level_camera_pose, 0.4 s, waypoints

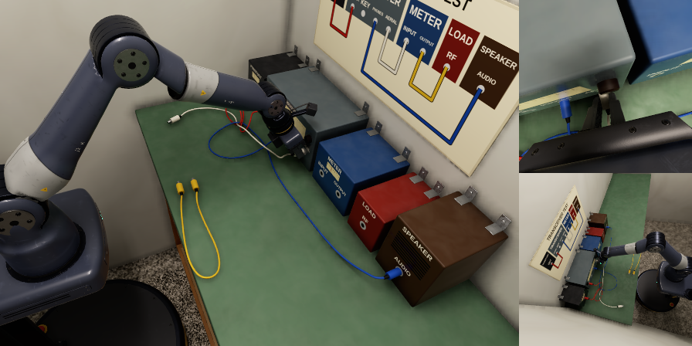R 133 673 742, 43 88 19, 42 0 -91, 16. Base. Camera 730, 3 72 70, 100 -4 0
R533668436543588519542500409016 B500500500

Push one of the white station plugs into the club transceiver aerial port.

R535668437544588520542500409000
